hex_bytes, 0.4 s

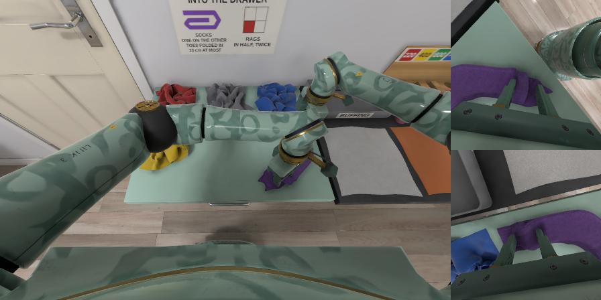R 270 485 383, 1 100 0, 1 0 -100, 42. L 173 484 183, 9 99 -11, -80 0 -60, 42. Base. Head 0 60. Camera 1271, 0 87 50, 100 0 0

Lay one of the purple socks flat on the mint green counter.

8087FE68A8008008009F583780469D8008008009F5800800800800800
